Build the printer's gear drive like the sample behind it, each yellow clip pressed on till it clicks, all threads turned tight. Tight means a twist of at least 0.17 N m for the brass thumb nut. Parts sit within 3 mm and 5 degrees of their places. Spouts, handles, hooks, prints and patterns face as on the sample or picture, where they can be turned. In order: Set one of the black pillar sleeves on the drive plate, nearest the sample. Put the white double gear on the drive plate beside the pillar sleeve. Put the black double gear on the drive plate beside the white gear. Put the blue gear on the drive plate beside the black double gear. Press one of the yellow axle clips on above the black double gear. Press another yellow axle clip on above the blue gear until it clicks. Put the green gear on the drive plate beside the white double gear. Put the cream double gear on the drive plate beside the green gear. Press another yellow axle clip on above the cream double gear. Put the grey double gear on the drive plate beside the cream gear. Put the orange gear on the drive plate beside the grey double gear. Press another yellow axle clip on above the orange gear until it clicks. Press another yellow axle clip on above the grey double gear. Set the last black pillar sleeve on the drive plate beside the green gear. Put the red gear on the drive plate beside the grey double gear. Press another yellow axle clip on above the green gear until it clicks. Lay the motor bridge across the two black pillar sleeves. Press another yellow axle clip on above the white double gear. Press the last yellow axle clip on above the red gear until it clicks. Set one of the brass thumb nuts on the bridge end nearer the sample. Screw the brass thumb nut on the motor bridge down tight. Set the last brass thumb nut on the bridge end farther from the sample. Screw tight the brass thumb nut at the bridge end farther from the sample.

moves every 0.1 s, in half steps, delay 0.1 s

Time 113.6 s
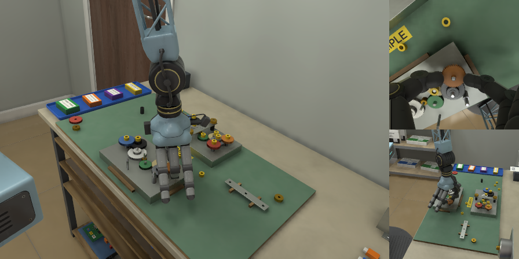C533 R494631404510599502516500401031t500471658i530624658m500525660r470627655e453452391

R535494513500490500500t500498500
R555510521500484500500t500497500m500504500r500499501
R571524525500480500500i500501499r500498502
R572530527502480499500
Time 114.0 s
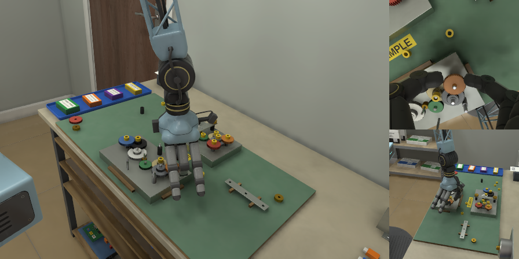C533 R500630406510599502523500403034t500470658i530623658m500527660r470627655e454453392

R566528524502482499500
R551524519502486499500
R532520512500492500500
R516516506502496499500
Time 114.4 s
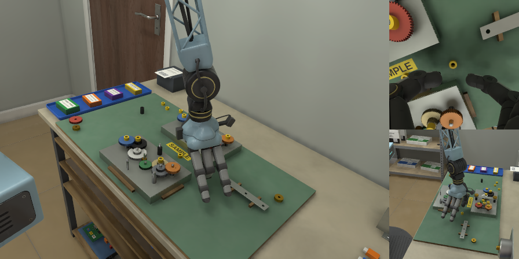C533 R514636411510599504535500406038t500468658i530624657m500530660r470625656e464460393

R507512503
R503506501
R500502500500500500500
hold
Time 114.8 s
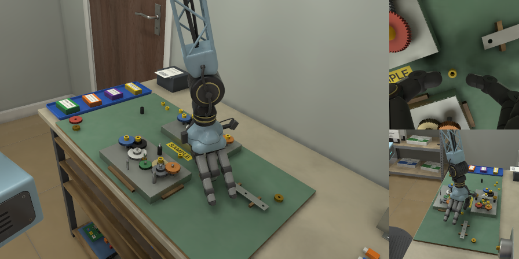C533 R516639412510599505537500407039t500468658i530624657m500530660r470625656e468463393

hold
hold
R497504499t500506500m500496500
R497506499t500507500m500493500
